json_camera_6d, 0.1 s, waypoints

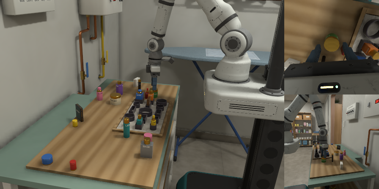R 64 -47 1402, -3 93 37, 4 37 -93, 60. Base. Camera 544, 2 -93 -37
{"arm": {"position": [0.064, -0.047, 1.402], "rotation": [0.999, 0.010, 0.050, 0.043, 0.373, -0.927], "gripper": 0.060}, "base": [0.000, 0.000, 0.000]}

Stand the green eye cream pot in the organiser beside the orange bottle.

{"arm": {"position": [0.064, -0.029, 1.409], "rotation": [0.999, 0.013, 0.052, 0.044, 0.374, -0.926], "gripper": 0.060}, "base": [-0.001, 0.000, 0.001]}
